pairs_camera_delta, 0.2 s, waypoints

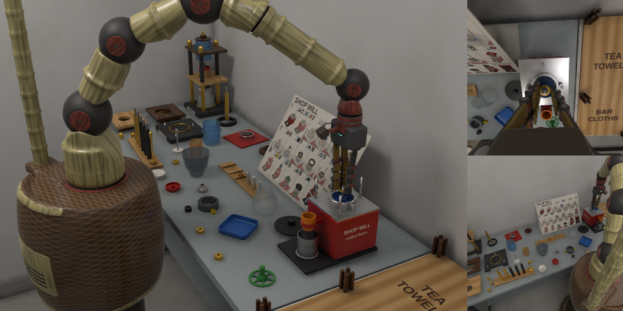R 295 77 1474, 1 90 43, 44 38 -81, 23. Camera 907, -2 -90 -43

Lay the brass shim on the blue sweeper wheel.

position x=+0 y=+5 z=+2 grip=-9
